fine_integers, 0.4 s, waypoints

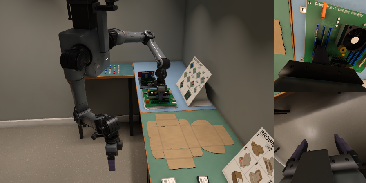R 315 -444 97, 0 0 -100, 24 -97 0, 94. L 397 323 52, 0 2 -100, -35 94 2, 2. Base. Camera 673 -1230 897, -25 86 -45, 96 28 -1
31498,-44359,9740,31175,3789,56,9400,39728,32304,5207,-5529,30892,272,200,0,0,0

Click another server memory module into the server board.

31320,-44738,9919,31148,3784,34,9400,39079,32461,3891,-5549,30973,71,0,18,-41,-12
